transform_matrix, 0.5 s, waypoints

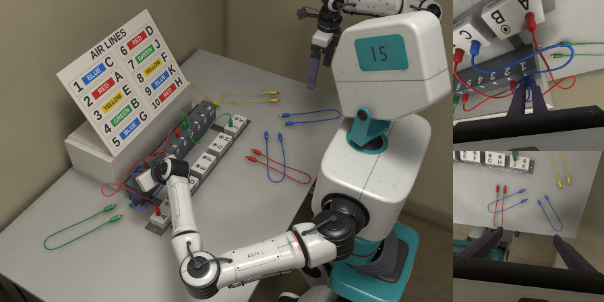R 305 -317 304, 0 0 -100, 0 -100 0, 128. L 664 198 112, 72 -18 -67, 25 97 0, 14. Base. Camera -19 857 1173, 34 -60 -72, -87 -50 1
right matrix: 1.000 -0.002 0.003 0.305 -0.002 -1.000 0.001 -0.317 0.003 -0.001 -1.000 0.304; gripper: 0.128
left matrix: -0.649 0.252 0.717 0.664 0.172 0.968 -0.185 0.198 -0.741 0.003 -0.672 0.112; gripper: 0.014
base: 0.000 0.000 0.000

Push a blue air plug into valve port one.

right matrix: 1.000 -0.002 0.001 0.307 -0.002 -1.000 0.000 -0.316 0.001 0.000 -1.000 0.304
left matrix: -0.662 0.250 0.706 0.665 0.174 0.968 -0.179 0.199 -0.729 0.004 -0.685 0.100; gripper: 0.000
base: -0.001 0.000 0.000
